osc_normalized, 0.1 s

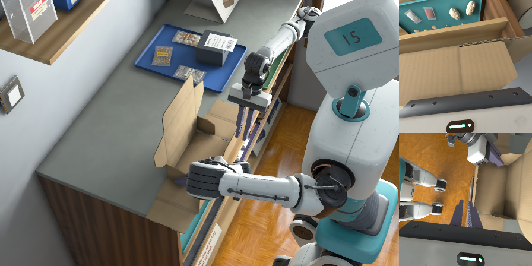R 379 -17 951, -1 34 -94, 100 1 -1, 14. L 505 185 869, 79 3 -61, -4 100 0, 2. Base. Camera -15 1031 2309, 30 -56 -77, -89 -46 -1

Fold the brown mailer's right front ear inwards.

[-0.011, -0.109, -0.089, -0.020, -0.002, 0.001, 0.77, 0.000, 0.000, 0.000, 0.000, 0.000, 0.000, 1.00, 0.000, 0.000, 0.000]
